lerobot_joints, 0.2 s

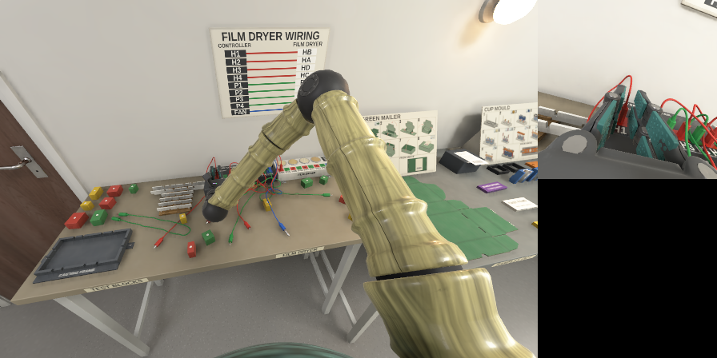R joints 113 9 36 107 12 85 142, 881 -14 88, 99 -10 -3, -10 -100 0, 18. Torso joints 597. Base. Head -17 38. Camera 134 -25 609, 75 -23 -62, -29 -96 0
{"j1.pos": 112.9, "j2.pos": 9.1, "j3.pos": 36.4, "j4.pos": 106.8, "j5.pos": 12.3, "j6.pos": 85.1, "j7.pos": 142.0, "grip.pos": 16, "t1.pos": 597.4, "forward.pos": 0.0, "left.pos": 0.0, "turn_left.pos": 0.0, "pan.pos": -16.9, "tilt.pos": 37.9}

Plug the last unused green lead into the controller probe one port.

{"j1.pos": 116.9, "j2.pos": 10.5, "j3.pos": 38.1, "j4.pos": 111.6, "j5.pos": 16.7, "j6.pos": 83.5, "j7.pos": 140.2, "grip.pos": 16, "t1.pos": 597.6, "forward.pos": 0.0, "left.pos": 0.1, "turn_left.pos": 0.0, "pan.pos": -16.8, "tilt.pos": 37.9}
